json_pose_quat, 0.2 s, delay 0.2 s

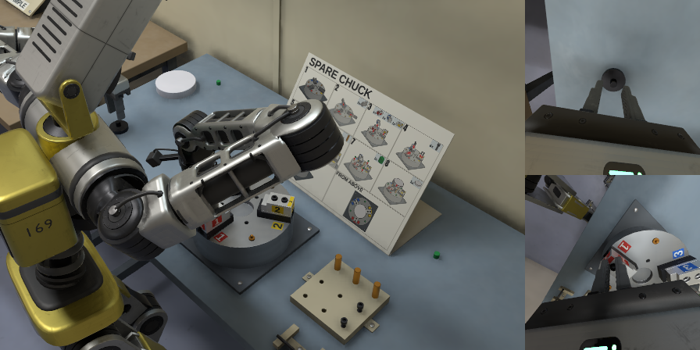R 237 -73 141, 0 1 -100, 49 87 0, 11. L 272 455 57, 0 0 -100, 16 -99 0, 34. Base. Camera -145 -853 1032, 41 61 -68, 82 -57 -1
{"right": {"position": [0.237, -0.073, 0.141], "rotation": [0.003, -0.255, -0.967, -0.003], "gripper": 0.011}, "left": {"position": [0.272, 0.455, 0.057], "rotation": [0.002, -0.997, -0.082, 0.001], "gripper": 0.034}, "base": [0.000, 0.000, 0.000]}

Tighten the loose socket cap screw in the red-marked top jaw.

{"right": {"rotation": [0.003, -0.257, -0.966, -0.003], "gripper": 0.000}, "left": {"position": [0.272, 0.455, 0.058]}}
